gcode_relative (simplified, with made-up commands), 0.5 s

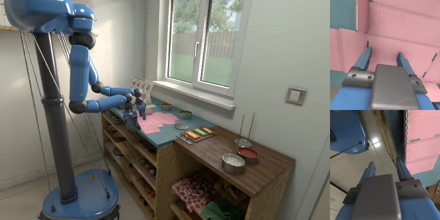R 354 -160 856, 14 -1 -99, 99 -4 14, 61. L 517 26 837, 21 -1 -98, -5 -100 0, 74. Base. Camera -41 -1307 1416, 48 81 -33, 87 -49 5

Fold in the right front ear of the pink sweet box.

T1 G91 G1 X48.9 Y11.2 Z-1.2 A0.3 B0.3 C-0.1 S72.6
